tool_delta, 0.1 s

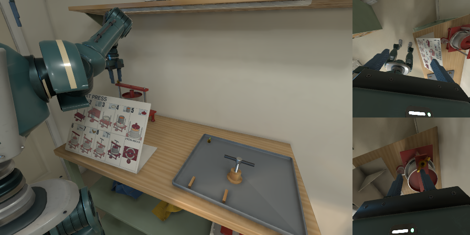R -360 249 974, 0 100 1, 47 -1 88, 46. L -624 -31 641, 0 100 0, 81 0 59, 110. Base. Camera 522, 1 45 89, 100 -2 0

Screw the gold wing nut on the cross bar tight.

R514491500501499491499 L500499500 B500500500
